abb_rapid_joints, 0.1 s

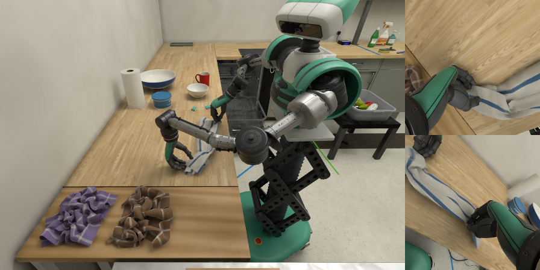R joints 51 58 -74 143 26 -87 78, 337 -115 981, -1 0 -100, 100 4 -1, 0, tips 17 44 124, 21 57 125, 4 49 126, -12 48 122, -28 50 109. L joints 63 29 -63 70 67 -98 35, 484 162 944, -71 -1 -71, -71 -1 71, 30, tips 15 -24 124, 21 -69 125, 4 -70 125, -12 -70 121, -28 -72 109. Torso joints 353. Base. Camera 397 856 1557, 2 -82 -57, -100 -2 -1
T_ROB_R: MoveAbsJ [50.8,58.1,-74.2,143.3,26.1,-87.1,77.9], vmax, fine, tool0;
T_ROB_R: g_MoveTo 0.0;
T_ROB_R: Set_thumb [16.6,44.2,123.9];
T_ROB_R: Set_index [21.1,56.5,124.7];
T_ROB_R: Set_middle [3.8,49.5,125.8];
T_ROB_R: Set_ring [-12.3,48.0,121.8];
T_ROB_R: Set_little [-27.9,50.0,109.3];
T_ROB_L: MoveAbsJ [63.1,29.3,-63.2,69.9,67.3,-98.3,35.2], vmax, fine, tool0;
T_ROB_L: g_MoveTo 29.8;
T_ROB_L: Set_thumb [15.0,-24.5,124.2];
T_ROB_L: Set_index [20.8,-69.0,125.1];
T_ROB_L: Set_middle [4.0,-69.6,125.3];
T_ROB_L: Set_ring [-12.4,-70.2,121.4];
T_ROB_L: Set_little [-27.6,-72.4,108.9];
Set_torso [353.1];
Set_base [0.0,0.0,0.0];

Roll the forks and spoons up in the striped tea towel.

T_ROB_R: MoveAbsJ [50.8,58.2,-74.2,143.3,26.1,-87.1,77.8], vmax, fine, tool0;
T_ROB_R: Set_thumb [17.1,62.9,115.3];
T_ROB_R: Set_index [20.3,47.4,121.3];
T_ROB_R: Set_middle [4.6,42.9,122.5];
T_ROB_R: Set_ring [-12.3,47.5,121.7];
T_ROB_R: Set_little [-27.8,49.6,108.5];
T_ROB_L: MoveAbsJ [62.0,30.9,-62.8,73.4,67.6,-98.8,36.8], vmax, fine, tool0;
T_ROB_L: g_MoveTo 30.2;
T_ROB_L: Set_thumb [15.5,-23.9,123.9];
T_ROB_L: Set_index [20.7,-69.2,125.2];
T_ROB_L: Set_middle [4.0,-69.8,125.4];
T_ROB_L: Set_ring [-12.5,-70.3,121.5];
T_ROB_L: Set_little [-27.5,-72.3,108.9];
